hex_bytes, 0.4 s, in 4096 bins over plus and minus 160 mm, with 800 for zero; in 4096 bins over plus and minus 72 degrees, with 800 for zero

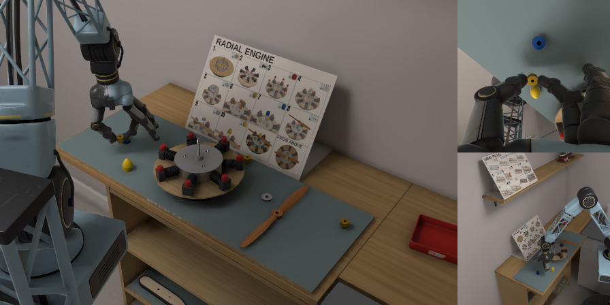R -297 864 1272, 7 100 1, 98 -8 18, 17, tips 0 -24 175, 30 98 175, 0 16 178, -30 98 175. Base. Camera 1844, 1 59 81, 100 -1 0

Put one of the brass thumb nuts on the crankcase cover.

7BA8447D18008037D6FC88008008008007DA80C8008008008007E2803800800800
